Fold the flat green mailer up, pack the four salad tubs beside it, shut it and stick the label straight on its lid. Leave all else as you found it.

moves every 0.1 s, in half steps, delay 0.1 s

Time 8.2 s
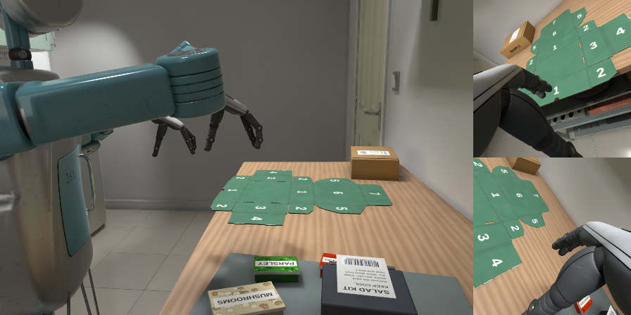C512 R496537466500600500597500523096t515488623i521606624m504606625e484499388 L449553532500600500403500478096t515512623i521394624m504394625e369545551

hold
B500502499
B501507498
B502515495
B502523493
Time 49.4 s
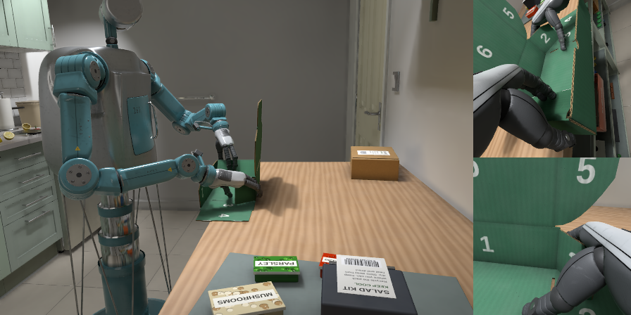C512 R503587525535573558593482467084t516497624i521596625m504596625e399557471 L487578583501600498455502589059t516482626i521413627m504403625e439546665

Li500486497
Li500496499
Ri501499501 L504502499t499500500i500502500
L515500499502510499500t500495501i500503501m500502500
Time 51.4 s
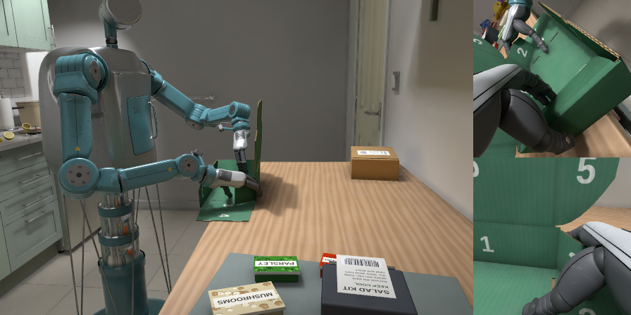C512 R503587525535573558593482467084t516497624i521597626m504596625e399557471 L504580578517598506507492599057t515486624i521415625m504413625e456539653

L501518502499498503500t500496500i500504500m500504500
L501514504t500495500i500504500m500504500
Ri501497500 L502512506t500495499i500503500m500504500
L502510506t500495499i500503500m500505500
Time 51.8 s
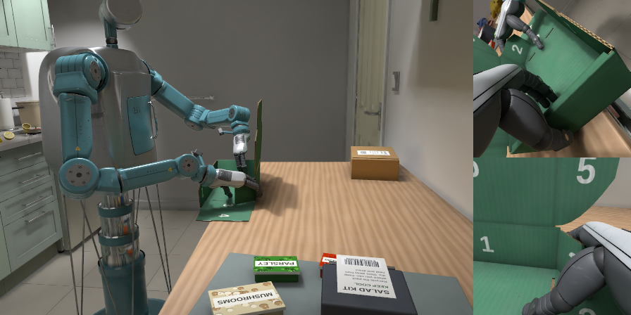C512 R503587525535573558593482467084t516497624i521597626m504596625e399557471 L504583579518598507507492599047t515482625i521420625m504418625e455540653

L501510504t500496499i500504500m500505500
L499508504t500497500i500504500m500504500
L500508506t500497500i500504500m500503500
Rt484501499 Lt500497500m500503500
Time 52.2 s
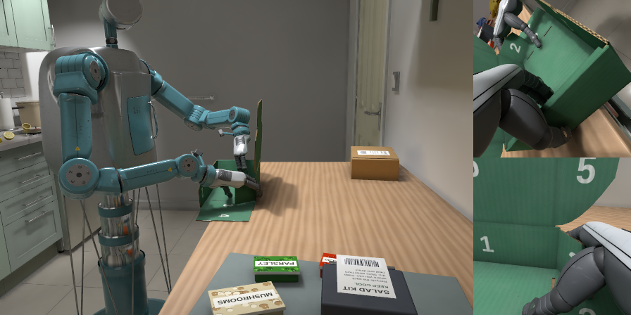C512 R503587525535573558593482467083t516497624i521596625m504596625e399557471 L504585580518598507507492599038t515477624i521424625m504424625e454540654

Lt500497500i500504500m500503500
Lt500497500m500503500
Lt500497499i500504499m500503499
Rt484500498i500499501 Lt500496499i500504499m500504499
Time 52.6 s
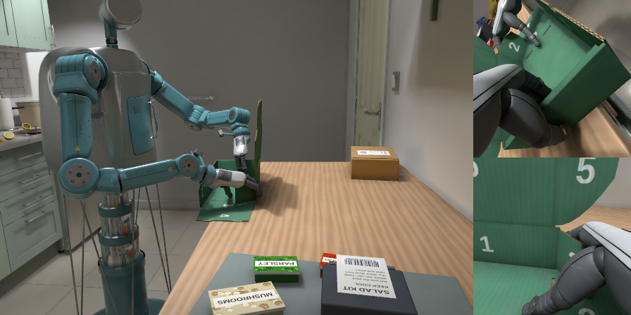C512 R503587525535573558593482467083t516498625i521596625m504596625e399557471 L504585580518598507507492599032t515474624i521427625m504426625e454540654

Lt500495499i500505499
Lt501494499
Rt484500497 L502506499501500502500t501493499i500505500m500503500
Ri500498500 L502512499499500504500t501492498i500505499
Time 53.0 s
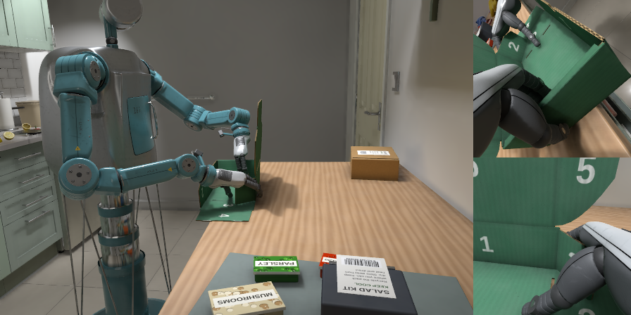C512 R503587525535573558593482468084t516498625i521597626m504596625e399557471 L504585580518598507507491599028t515472623i521429625m504429625e454540654

L500516500t501491498i500506499m500503499
Rt485499498 L500518500t501490498i500506499m500504499
L501518502t501489498i500507499
L501516502t501488497
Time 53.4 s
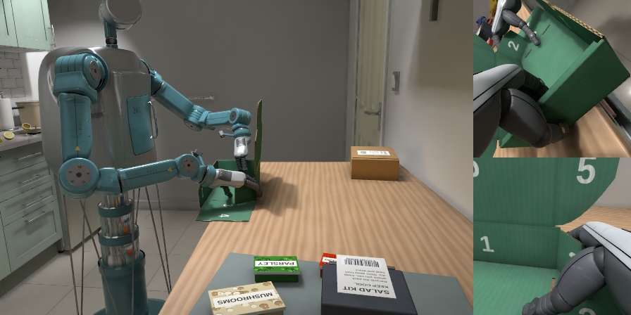C512 R503587525535573558593482467084t516498624i521597625m504596625e399557471 L505586580517598507507492599025t515471623i521431625m504431624e454540653

Lt501487497i500507499
L501514504499500503500t502486496i500508498m500504499
L499514504492500503500
Ri500498500 L499514504488500502500t502484496i499510498m500505499
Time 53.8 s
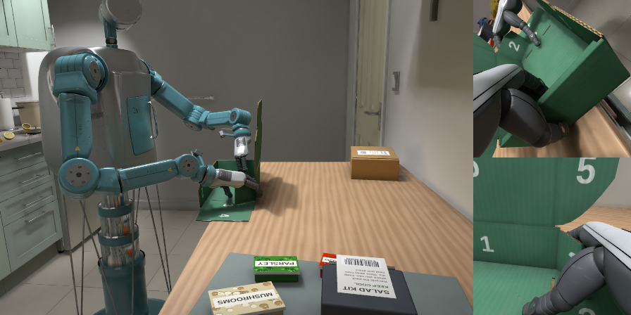C512 R503587525535573558593482467084t516498625i521597625m504596625e399557471 L505586581516599505507494600024t515470623i521431625m504431624e454540654

L500512506486500502500
Rt486498498 L500512506484500503500t502483495i499511497m500506499
L501512504482500502500t503483495i500512497m500507498
L502512506482500502500t503483495i500514496m500508498
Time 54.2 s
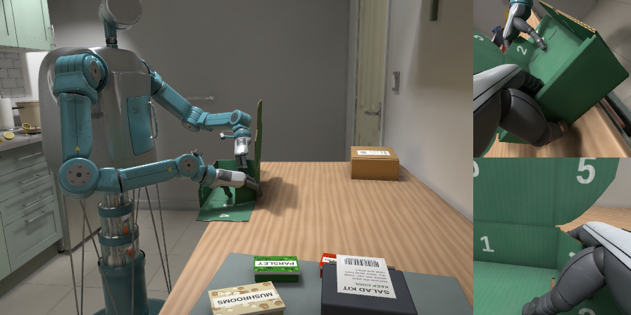C512 R503587525535573558593482468083t516498625i521596625m504596625e399557471 L505586581515599494507505600022t515468622i520431625m504430625e451542656

L502512506482500502500
Ri501499501 L502510506480500502500t503483495i500516496m500510497
L501508504479500501500
L501508502480500498500t503485495i499515495m500509497
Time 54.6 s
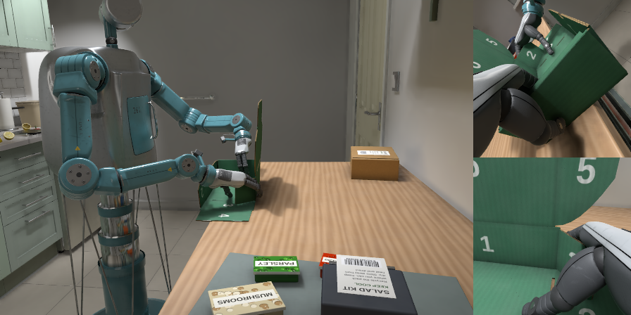C512 R503587525535573558593482468084t516497624i521597625m504596625e399557471 L505587583515597479506520598012t515462621i521436625m504434625e447544659

Rt486498498 L498506501482498496500t503485495m500508497
L498506501483498493500t503483494i499514495m501509497
Lt503484494i500513495m501508497
Rt487498498i500497500 L498504494495500497500t503483493i500513495m501508497
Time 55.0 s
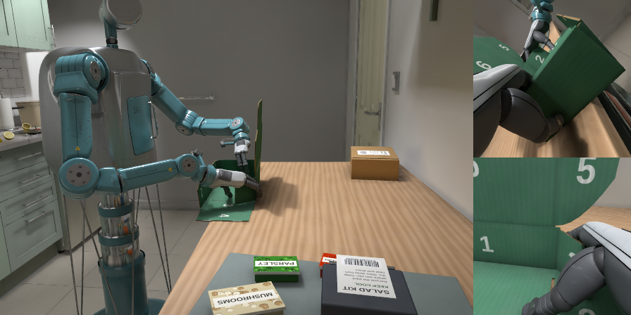C512 R503587525535573558593482467084t516497624i521597626m504596625e399557471 L505587584518593470506530595004t515458620i521440623m504438624e443546661

Lt504482493i499514495m500508497
Lt504481492m500509496
Li499515494
L498506494503498489500t504483493i500513495m500508497
Ri501499501 L496506493507496477500t503488495i500509496m500506497
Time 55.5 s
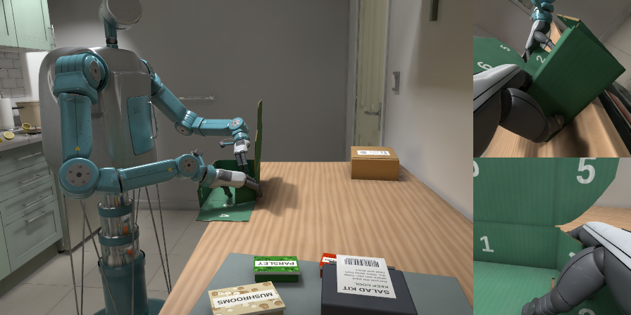C512 R503587525535573558593482468084t516497624i521595625m504596625e399557471 L505587584520593470506530595004t515458621i520441624m505439624e442546662

L494506494509496470500t502492497i500507497m500505497
L494508494508494468500t502494499i500505498m500505498
Ri500498500 L496508493510494467500t502496500i500504499m500504498
L496508493510494467500t502497500
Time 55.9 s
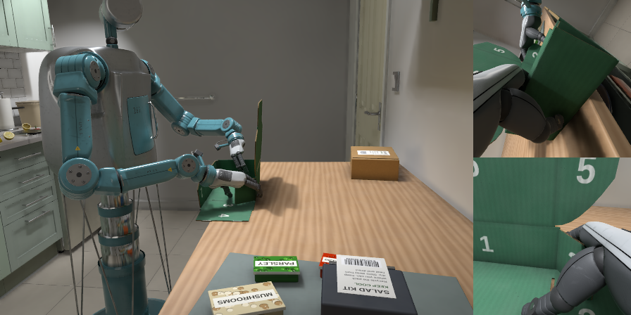C512 R503587525535573558593482468085t517497624i522597626m504596625e399557471 L505587584538589477507522597005t515459621i521441623m504438624e438547665

L496512493511494469500i500503499m500503498
L496514495510494472500t502497499i500502499
L496524495510496480500t502494499i500503500m500504499
L499536496508498487500t501494499
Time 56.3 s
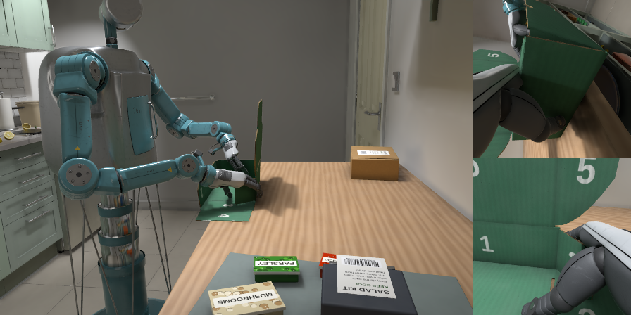C512 R503587525535573558593481468084t517497624i521596625m504596625e399557471 L505587583560579486506513599006t516461622i521441623m504439624e431550665

L497538497t501493498m500502500
L497536499504502494500
Rt487497498 L499526498508502493500
L499516498511500490500
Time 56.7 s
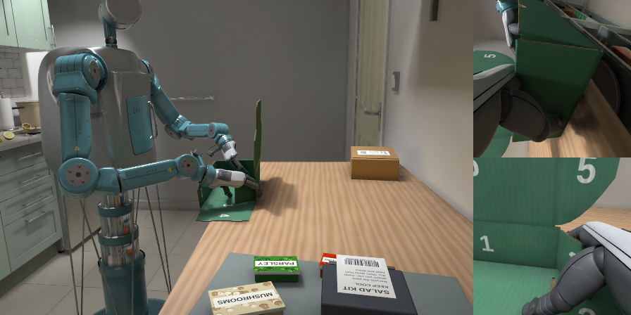C512 R503587525535573558593481468084t516497624i521596625m504596625e399557471 L505587583561578487506511599006t515461622i521442624m504439624e431550665

L499514496
Lt501493498i500504499m500503499
hold
hold
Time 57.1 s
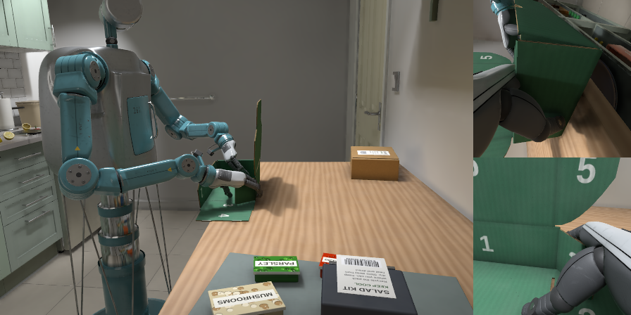C512 R503587525535573558593481468084t517497624i521596625m504596625e399557471 L505587583562578490507507600006t515461622i521441624m504439625e431551664

R502516493 Lt501488496i499506497m500504498
R506508485492500501500 Lt503477490i499514494m500508497
R505502477483496506500e520480472 Lt505467482i499521490m500512494
R503498470474490511500e530470458
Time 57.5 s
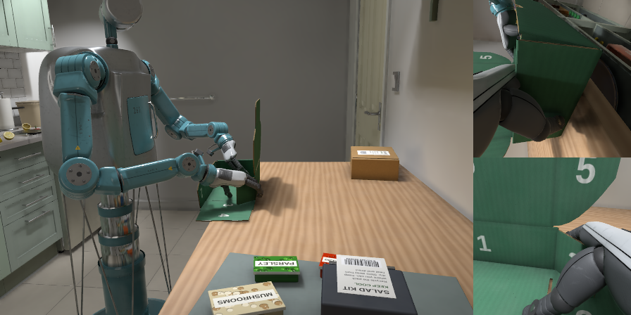C512 R503587524534575556593482468086t514495624i521595625m504596625e399557470 L504587583562578490507507599004t515460622i521442624m504440624e431551664

R499494465468488513500t491500499i500501500e532466458 Li500521490m501512495
R495492466467488515500t495501500
R488488470468490513500t503502502 Lt507468482
R477488476470492510500t509502502
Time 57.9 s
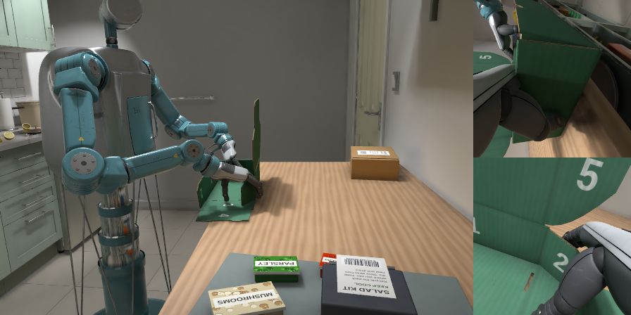C512 R501585516521590538597486481086t505495623i521596626m504596625e407548460 L505587583563577490507507600003t515459622i523442624m505440625e431551664

R463488483470494506500t510502501
R453488490472496499500
R451492510476496497500
R456496527483498499500
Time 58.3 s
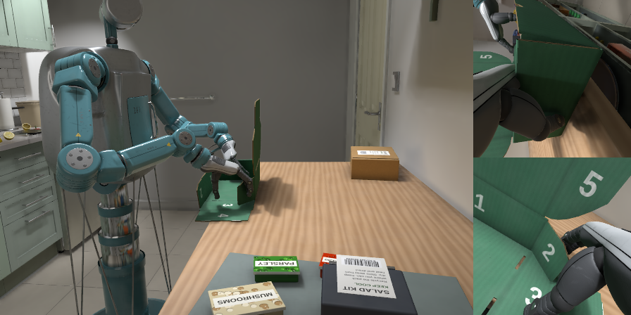C512 R493582513519596521598484487084t514497624i521596625m504596625e406547458 L505587583563577490507507599003t516459622i523442624m505440625e431551664

R468498544491500499500
R480498549
R487498523498500501500
R489498485501504502500e493490485
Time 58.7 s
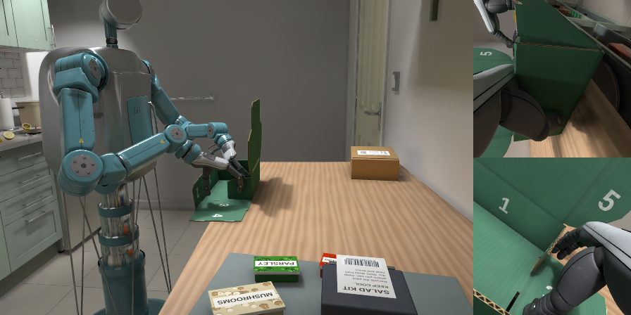C512 R487582521519597515598483488085t515497624i521597625m504596625e404551463 L505587582563577490508507599003t515459622i523442624m505440625e431551664

R488498443500508500500e475470456
R486498414500510500500
R484498402500510500500
R486496408500510500500
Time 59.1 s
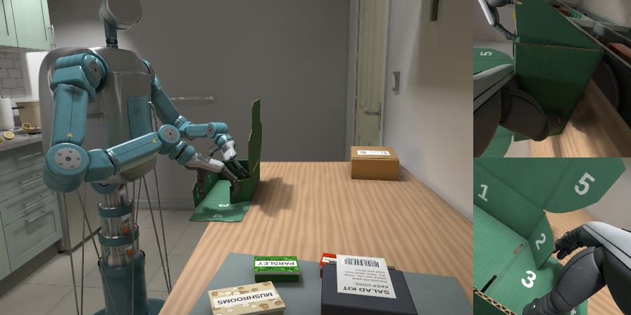C512 R484581508520597514597483482084t515497624i521596625m504596625e399546455 L505587582563577490507507599003t515459622i523442624m505440625e431551664

R491498442
R499500479
hold
hold
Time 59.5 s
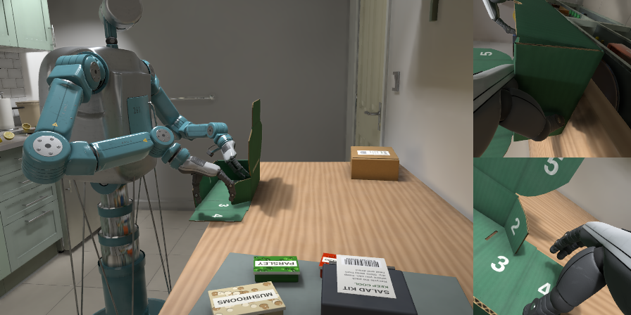C512 R482580497520597513596483479084t515497624i521596625m504596625e393538447 L505587582563577490507507599003t515459622i523442624m505440625e431551664

R466502507500512500500
R435502515500524500500
R440502530500528500500
R466500538498526501500e494554552
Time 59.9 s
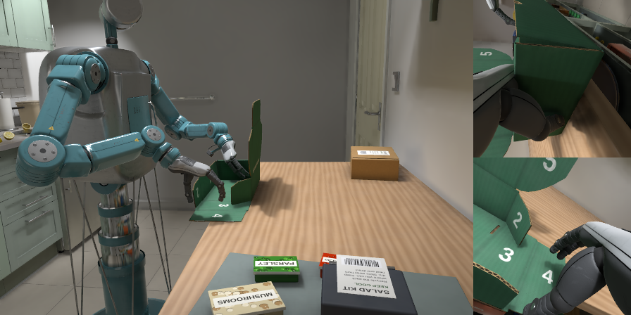C512 R474581500522597511593483468084t515497624i521596625m504596625e389540449 L505587582563577490507507599003t515459622i523442624m505440625e431551664

R502500539498524501500e521558563
R532500532500520500500e540554565
R554502516501516502500e548538549
R565502500501510502500e552520531
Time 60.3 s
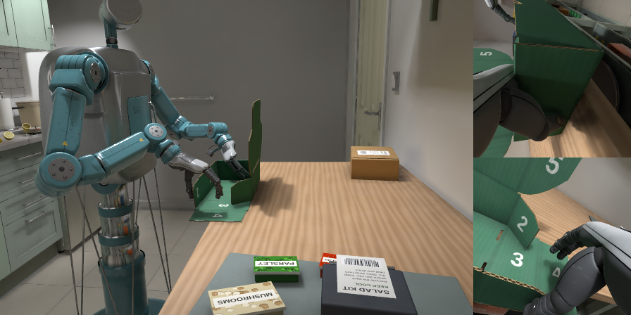C512 R475581507523597507586483453084t515497624i521596625m504596625e391552462 L505587582563577490507507599003t515459622i523442624m505440625e431551664

R563500498500500500500
R554500510500492500500
R542502530498484501500t501502501
R529502549495478504500t501503501
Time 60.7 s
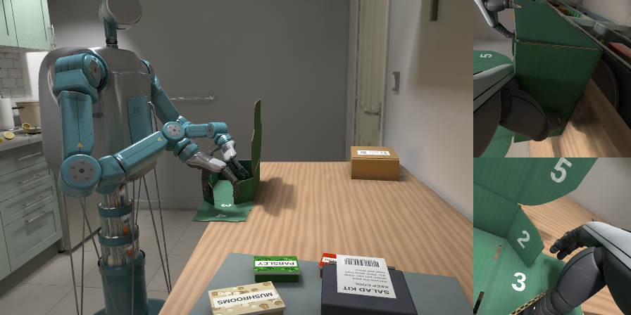C512 R488580508522597507587483454086t514495624i521596625m504596625e402554467 L505587583563577491507507600003t515460622i523443624m505440625e431551664

R519502563492478507500
R511502570492480507500t502501500
R507502573490482508500t503499500e544508542
R505504574489482510500e547504546
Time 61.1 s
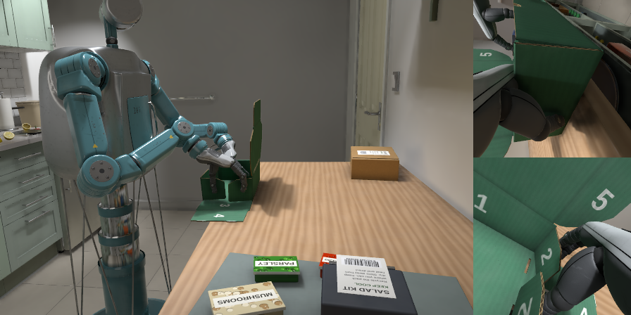C512 R491581521517598504594485469081t514500625i521596625m504596625e410556474 L505587582563577491507507600003t515459622i523443624m505440625e430551664

R506504576489480510500t502497500e546504550
R507502571490482508500e541504548
R506500544496490506500
R502500514499496503500t501498499
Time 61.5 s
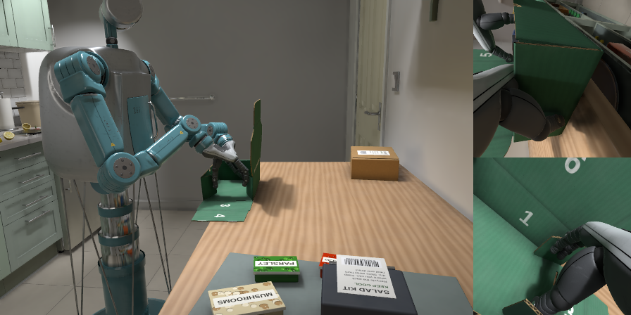C512 R492581536511599498598489483083t516498625i521596626m504596625e420557484 L505587583563577491507507600003t515459622i523443624m505440625e431551664

hold
hold
Rm501501500
hold
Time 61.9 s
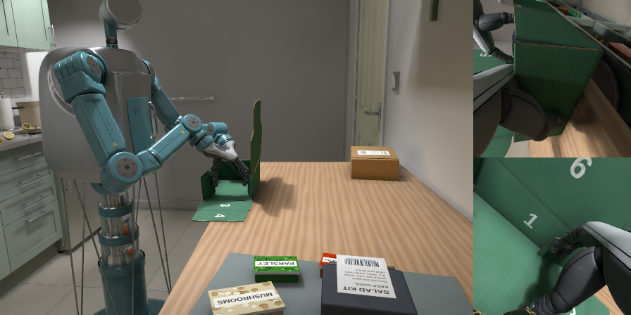C512 R492581537510599498598490483084t516497624i521596626m504596625e421557485 L505587583563577491507507600003t515459622i523443624m505440625e430551664

R500502494501498502500t500497500i500503500m501503500
R494500462500484506500t499495500i500504500m500506500
R488496426501470508500t499494500
R482494407501464510500m500505499 Lt506468481m500513493
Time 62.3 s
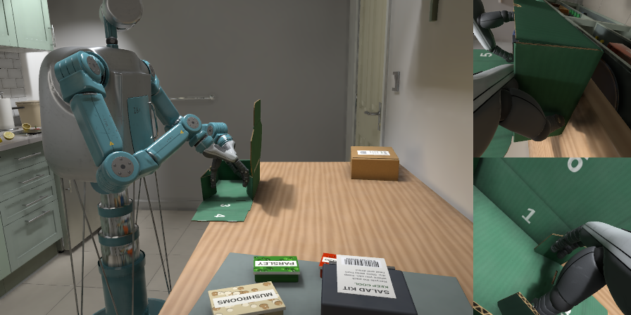C512 R491581531507600499599493491091t516494624i521599625m505599626e420556481 L505587583563577490507507600003t515459622i523443624m505440625e430551664

R481494410500464513500t500503500i500497500m500499499
R479496418501464508500t500511501i500492500m500491500
R478498427502462506500t500513500i500489499m500487500
R476500434501462502500t500511500i500489500m500487501
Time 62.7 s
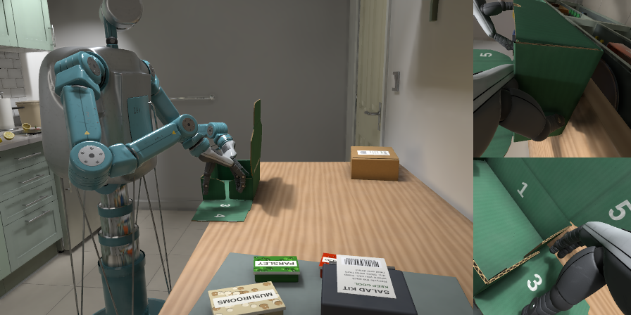C512 R485580511501600500597499523078t516500625i521592626m504594625e410542454 L505587583563577491507507600003t515459622i523442624m505440624e431551664

R476504440502462499500t500510500i500490500m500488500
R475506445502462499500t500504500i500494500m500495500
R475506445502462499500t500504500i500496500m500495500
R474506446502462499500t500503500
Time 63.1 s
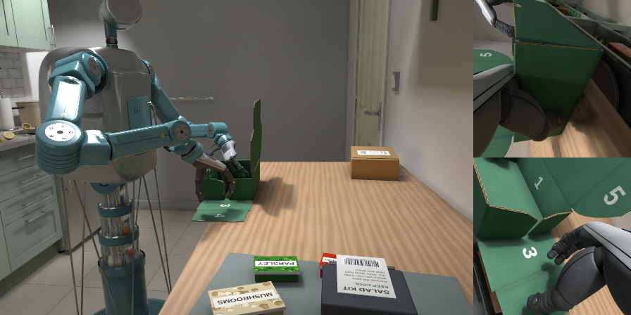C512 R480580500501600501589498546060t516508625i521583625m504584625e403531444 L505587583563577491507507600003t516459622i523442624m505440624e431551664

R474506446504462499500
R474506446504462499500t500506500i500495500m500497500
R474506446502462499500t501521497i500485498m500492498
R474508447502462499500t500503500i500498500m500499500
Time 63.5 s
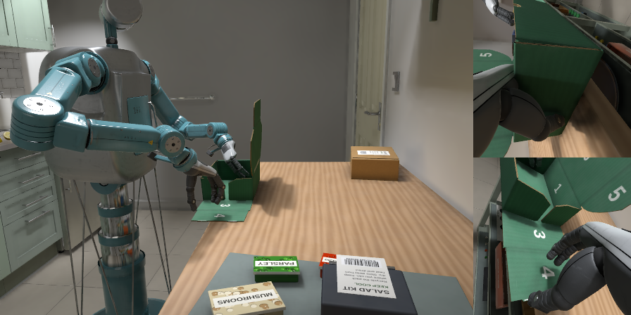C512 R474582487502600504570496572047t516516624i521577625m505579625e397514435 L505587583563577491507507600003t516459622i523442624m505440624e431551664

R475510449501462497500t499496500i500505500m500502500
R474514454501460497500t499489501
R477518461503462497500
R477526470513474494500
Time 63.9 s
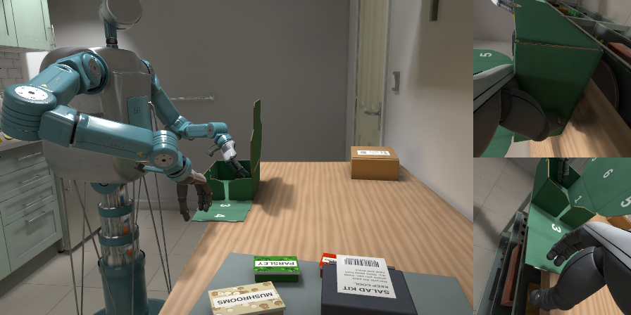C512 R469584478503600505550494586053t515513625i521581625m504581625e395511434 L505587583563577491507507600003t516459622i523442624m505440624e431551664

R477534474520488489500
R477542480527500485500
R479548486530506484500
R479554492532510481500
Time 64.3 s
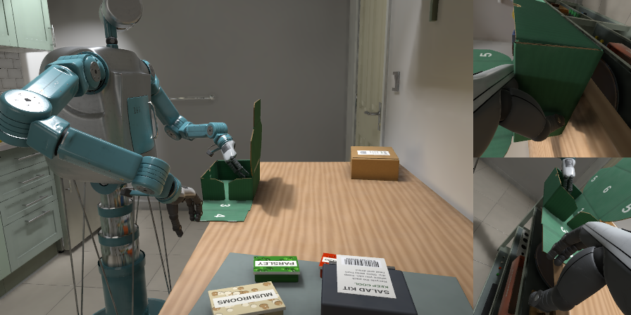C512 R464592473511597522543476587054t515512625i521582625m504581625e392514435 L505587583563577491507507600003t516459622i523442624m505440624e431551664

R480558498532510481500
R481560500532510481500e474590549
R484558501532510481500e481598563
R488554508530510484500e495594569
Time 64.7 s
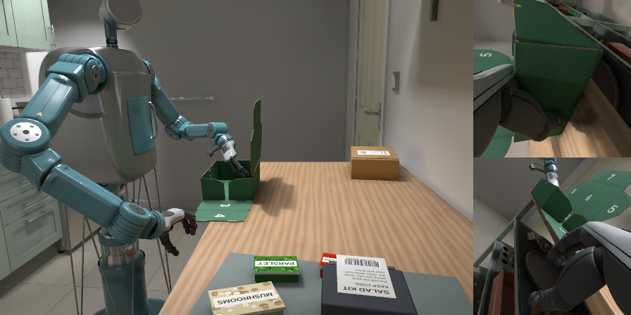C512 R460603473526586543544449574055t515512625i521582625m504581625e386530442 L505587583563577491507507600003t516459622i523443624m505440624e431551664

R498550520527508487500e514580569
R523538543516506492500e526556553
R539524561
R529506543
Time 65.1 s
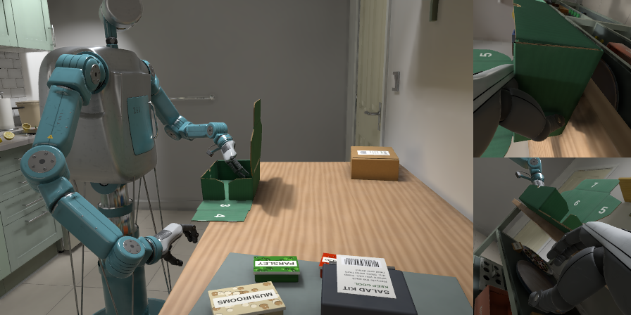C512 R464612482536575555542434562055t515512625i521582625m504581625e389548458 L505587583563577491507507600003t516459622i523442624m505440624e430551664

R511486513
R501462491
R501442483
R499434485500498500500
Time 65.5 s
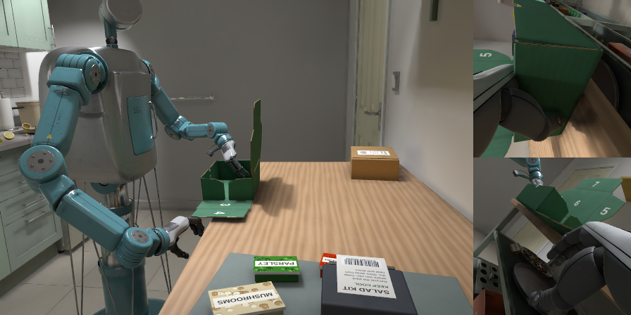C512 R465605482536576554542435563055t515512625i521582625m504581625e385545454 L505587583563577491507507600003t516459622i523442624m505440624e430551664

R500432494500494500500e476474478
R504426505502492499500m499501500e482472477
R509418514502492499500
R512416523498490501500
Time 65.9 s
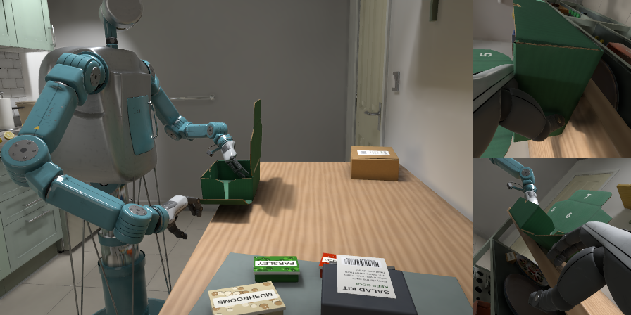C512 R465591483534576556540435565055t515512625i521582625m504581625e381540450 L505587583563577491507507600003t516459622i523442624m505440624e431551664

R515418533493486504500
R516424541489486506500m500502500
R517430545485486507500e528444463
R517438551482490508500
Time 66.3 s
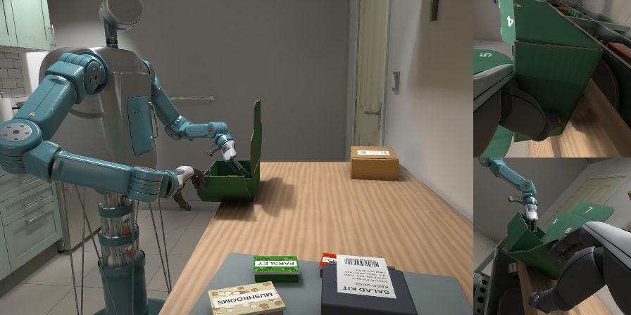C512 R468574490526580554535441572055t515512625i521582625m504581625e382530443 L505587583563577491507507600003t516459622i523442624m505440624e431551664

R514446556480494509500m501502500
R512452561480494509500
R513460559482496508500
R510476537489498506500m500501501
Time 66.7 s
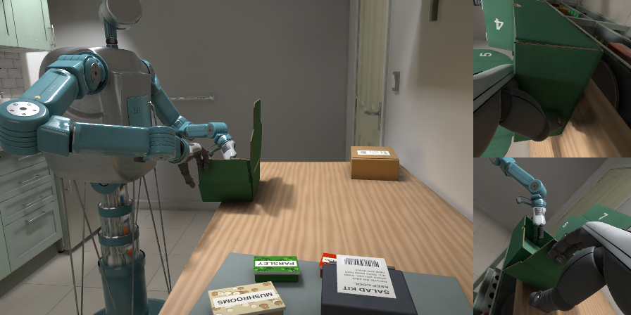C512 R471562503517590540535457583055t515512625i521582625m504582625e393518436 L505587583563577491507507600003t516459622i523442624m505440624e431551664

hold
hold
hold
R513496527504496499500
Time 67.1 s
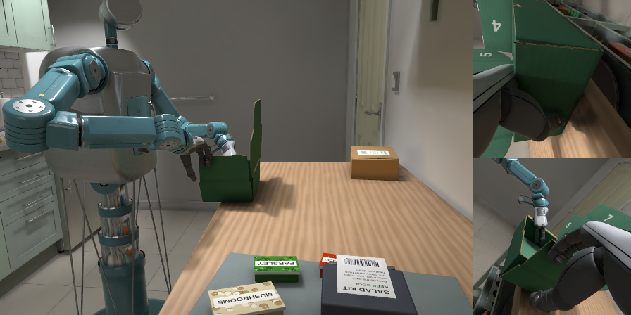C512 R471561505516591539535458584056t515511625i521582625m504583626e394518436 L505587583563577491507507600003t516459622i523442624m505440624e431551664

R526492553508492497500m500500499
R533496561508488497500
R536504558506488498500
R535512554500490500500
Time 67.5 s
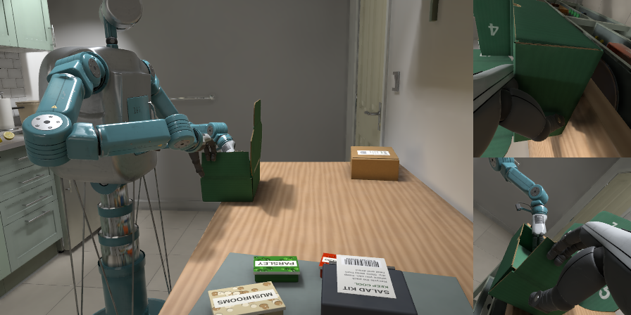C512 R476560515515589544529454584055t515511625i521582625m504582625e400526440 L505587583563577491507507600003t516459622i523442624m505440624e431551664

R533518550496490501500
R531524542494490502500
R528530535492492503500
R525534525490494501500i500503501m500499501
